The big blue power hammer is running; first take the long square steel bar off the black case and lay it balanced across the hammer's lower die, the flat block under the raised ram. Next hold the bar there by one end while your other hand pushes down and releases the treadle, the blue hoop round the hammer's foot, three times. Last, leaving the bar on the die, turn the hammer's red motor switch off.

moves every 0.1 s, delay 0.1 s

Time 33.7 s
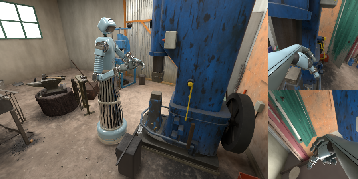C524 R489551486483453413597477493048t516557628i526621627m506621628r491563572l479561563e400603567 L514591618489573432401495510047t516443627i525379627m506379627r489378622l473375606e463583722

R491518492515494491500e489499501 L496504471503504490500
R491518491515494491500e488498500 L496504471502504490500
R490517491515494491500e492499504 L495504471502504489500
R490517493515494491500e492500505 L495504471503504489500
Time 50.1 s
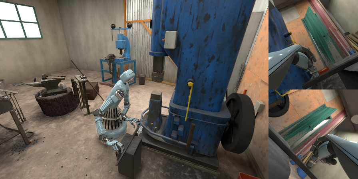C524 R464755460543572445567434465048t516557628i526621627m506621628r491563572l479561563e393713555 L503756550545573449433566535047t516443627i525379627m506379627r489378622l473375606e471745661

hold
hold
hold
hold
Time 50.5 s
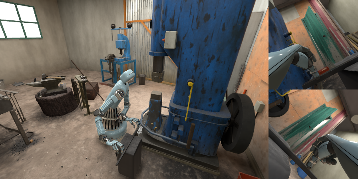C524 R464755460543572445567434465048t516557628i526621627m506621628r491563572l479561563e393713555 L503756550545573449433566535047t516443627i525379627m506379627r489378622l473375606e471745661

hold
hold
hold
hold
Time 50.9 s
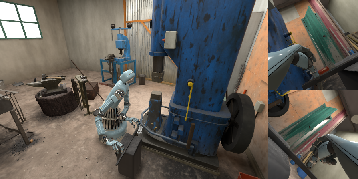C524 R464755460543572445567434465048t516557628i526621627m506621628r491563572l479561563e393713555 L503756550545573449433566535047t516443627i525379627m506379627r489378622l473375606e471745661

hold
R502511497 L502511498e508499496
R505521495 L505521496e515497491
R507524493500500501500 L508524494e511496489
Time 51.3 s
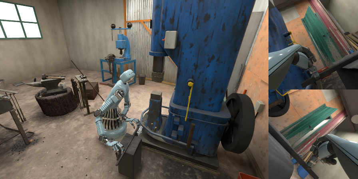C524 R465760459543572445567434465048t516557628i526621627m506621628r491563572l479561563e396715553 L504760549545573449433566535047t516443627i525379627m506379627r489378622l473375606e474745659

R506521493 L507520493e505496489
R505517494 L505516494
R504512495 L504512496
L502506498
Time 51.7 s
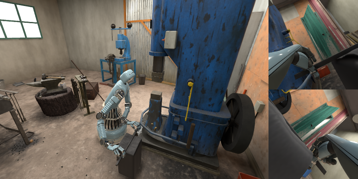C524 R468768456542572445567434465048t516557628i526621627m506621628r491563572l479561563e402719549 L507768546546573449433566535047t516443627i525379627m506379627r489378622l473375606e475743655

R501501499
hold
hold
hold
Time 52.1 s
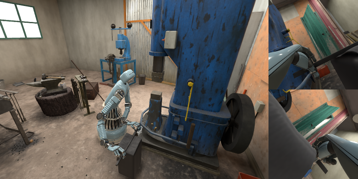C524 R468768456542572445567435465048t516557628i526621627m506621628r491563572l479561563e402720549 L507768546545573449433566535047t516443627i525379627m506379627r489378622l473375606e475743655

hold
hold
hold
hold
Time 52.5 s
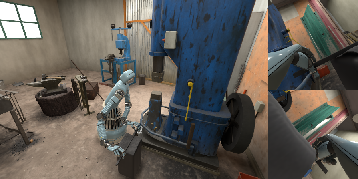C524 R468768456542572445567435465048t516557628i526621627m506621628r491563572l479561563e402720549 L507768546545573449433566535047t516443627i525379627m506379627r489378622l473375606e475743655

hold
hold
hold
hold
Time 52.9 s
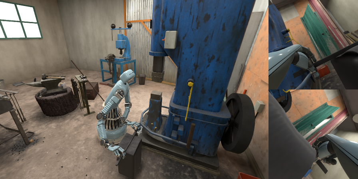C524 R468768456542572445567435465048t516557628i526621627m506621628r491563572l479561563e402720549 L507768546545573449433566535047t516443627i525379627m506379627r489378622l473375606e475743655

hold
hold
hold
hold
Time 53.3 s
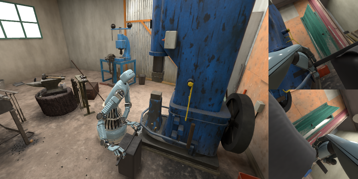C524 R468768456542572445567435465048t516557628i526621627m506621628r491563572l479561563e402720549 L507768546545573449433566535047t516443627i525379627m506379627r489378622l473375606e475743655

Ri500499500m500499500 Lt500499500i500501500m500501500r500501500l500502500
Rt500504499i500495500m500495499 Lt500495499i500505500m500505500r500505500l500506500
hold
Ri500495500m500495500 Lt500495499i500505500m500505500r500505500l500506500
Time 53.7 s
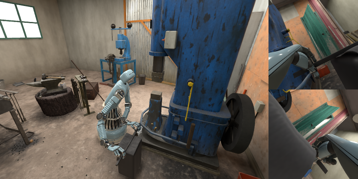C524 R468768456542572445567435465041t516559627i526617627m506617627r491563572l479561563e402720549 L507768546545573449433566535039t516438627i525383627m506383627r489381622l472380606e475743655

Rt500505499i500495500m500495500 Lt500495499i500505500m500505500r500505500l500506500
Rt500505499i500495500m500495500 Lt500495499i500505500m500505500r500505500l500506500
Rt500505499i500495500m500495500 Lt500495502i500505500m500505500r500505500l500505500
Rt500505501i500495500m500495500 Lt500495500i500505500m500505500r500505500l500505500
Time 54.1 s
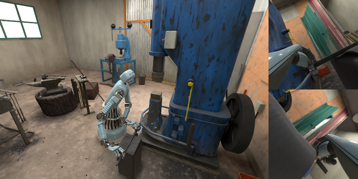C524 R468768456542572445567435465029t516566626i526611627m506611627r491563572l479561563e402720549 L507768546545573449433566535027t517431627i525388627m506388627r489387622l472387606e475743655

Rt500505500i500495500m500495500 Lt500495500i500505500m500505500r500505500l500505500
Rt500501501i500495500m500495500 Li500505500m500505500r500505500l500505500
Rt500498499i500495500m500495500 Li500505500m500505500r500505500l500505500
Ri500495500m500495500 Lt499503501i500505500m500505500r500505500l500505500
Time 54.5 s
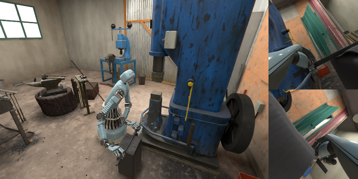C524 R468768456542572445567435465021t516569627i526606627m506606627r491563572l479561563e402720549 L507768546545573449433566535017t517427627i525393627m506394627r489392622l472392606e475743655

Ri500495500m500495500 Li500501500m500505500r500505500l500505500
Ri500495500m500501500 Li500499500m500505500r500505500l500500501
R499500501i500495500 Lm500505500r500505500
Ri500495500 Lt500501500m500505500r500505500l500498500
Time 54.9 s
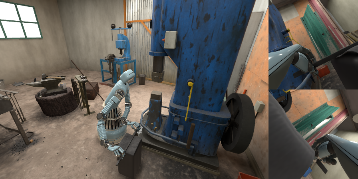C524 R468768456542572445567435465016t516569628i526599627m506605627r491563572l479561563e402720549 L507768546545573449433566535016t516430628i525394628m506400627r489399623l472395607e475743655

Ri500495500 Lt500499501i500501500m500500499l500500499
Rt500509500i499498499m500497499r500500499l501500499 Lt501490498i499506499m500502499
Rt501521495i498494497m500492497r500500497l501500497 L500500501t502482494i499511497m500504498l500501500
Rt502527491i497491496m500487496r500499496l501500496 Lt502477490i498514496m500507498l500502500
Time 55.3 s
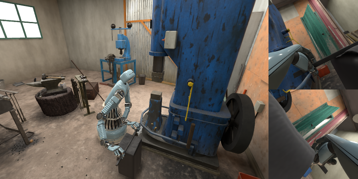C524 R468769456542573445567435465009t516574627i525596627m506603626r491563571l480561562e402720549 L507769546545573449433565535008t516425627i524398627m506402627r489402622l472395606e475743655

R500499500m500490497r500500496 L500499500t501484493i499511497m500506498
Rt501512495r500500496l501500496 Lt501487493i498514497m499509498r500504500
Rt501508497i500496499r499500496 Lt501491494m500505499
Rt502510495i500495498m499494497r499500496l501500497 Lt501490494i499510497l500502500
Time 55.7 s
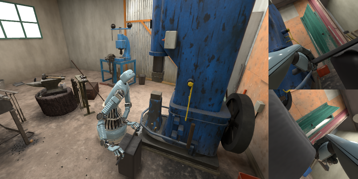C524 R468769456542573446567435465000t516585623i524592625m507598626r491562566l480561557e403720549 L507769546545573449433565535000t517415623i524405626m506408626r489405622l472397606e475743655

Rt502512494i499494498m499493497r499500496l500500497 Lt501488495i499509497m500504499r500503500
Rt502513495i498492498m499492497r500500496l500500497
Rr500500496l500500497 Lm499505499l500502500
Rt503512495r500501497l500501497 Li499509497
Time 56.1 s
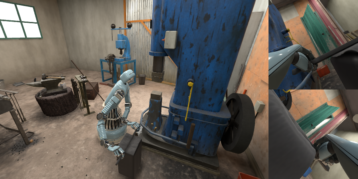C524 R468769456542572446567435465000t515586623i524592626m506597626r491561562l479561554e403720549 L507769546545573449433566535000t517414623i524405626m506408626r489408622l472398606e475743655

R499496501t503514493i498490496m500490496 L499497501
Rm500489496r499502499 L499496501l501502500
Rr499502499
R500497500t504514493i498489496r499502499
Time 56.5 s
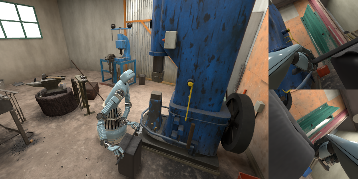C524 R468768456542572446567435465000t514587623i524592626m507596627r490563559l478562551e402719549 L507768546545573450433565535000t517414623i524405626m506409626r489408622l473400606e475743655

Rr499502499 Ll500501500
hold
Rr500501499
Ll500501500
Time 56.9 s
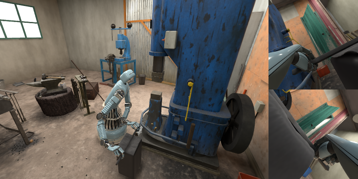C524 R468768456542572446567435465000t514587623i524592626m507596627r490564558l478562551e402719549 L507768546545573449433565535000t517414623i524405626m506409626r489408622l472400606e475743655

hold
hold
Ll500502500
hold
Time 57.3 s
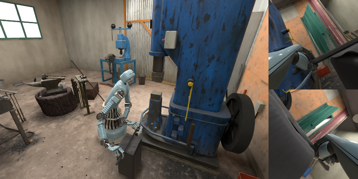C524 R468768456542572446567435465000t514587623i524592626m507596627r490564558l478562551e402719549 L507768546545573449433565535000t517414623i524405626m506409626r489408622l472401606e475743655

hold
Ll500502500
hold
hold
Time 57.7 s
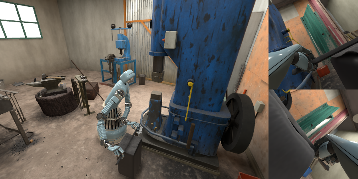C524 R468768456542572446567435465000t514587623i524592626m507596627r490564558l478562551e402719549 L507768546545573449433565535000t517414623i524406626m506409626r489408622l472403606e475743655

Ll501502499
hold
hold
hold
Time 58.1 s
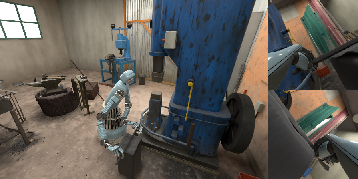C524 R468768456542572446567435465000t514587623i524592626m507596627r490564558l478562551e402719549 L507768546545573449433565535000t517414623i524406626m506409626r489408622l472403606e475743655

hold
hold
hold
hold
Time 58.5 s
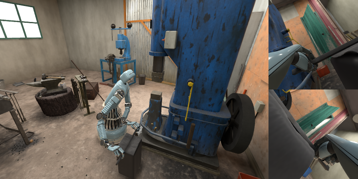C524 R468768456542572446567435465000t514587623i524592626m507596627r490564558l478562551e402719549 L507768546545573449433565535000t517414623i524406626m506409626r489408622l472403606e476743655

hold
hold
hold
hold
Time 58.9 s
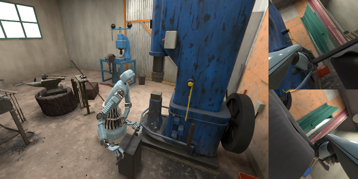C524 R468768456542572446567435465000t514587623i524592626m507596627r490564558l478562551e402719549 L507768546545573449433565535000t517414623i524406626m506409626r489408622l472403606e476743655

hold
hold
hold
hold
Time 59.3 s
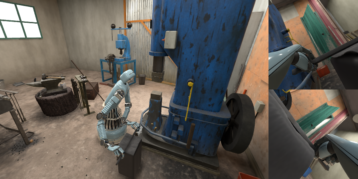C524 R468768456542572446567435465000t514587623i524592626m507596627r490564558l478562551e402719549 L507768546545573449433565535000t517414623i524406626m506409626r489408622l472403606e476743655

hold
hold
hold
hold
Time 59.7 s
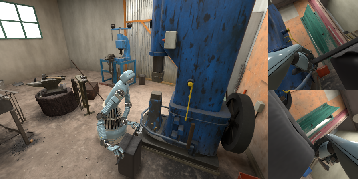C524 R468768456542572446567435465000t514587623i524592626m507596627r490564558l478562551e402719549 L507768546545573449433565535000t517414623i524406626m506409626r489408622l472403606e476743655

hold
hold
hold
hold
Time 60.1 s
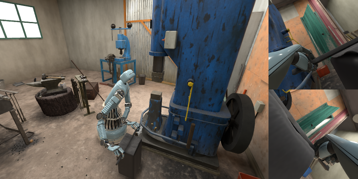C524 R468768456542572446567435465000t514587623i524592626m507596627r490564558l478562551e402719549 L507768546545573449433565535000t517414623i524406626m506409626r489408622l472403606e476743655

hold
hold
hold
hold
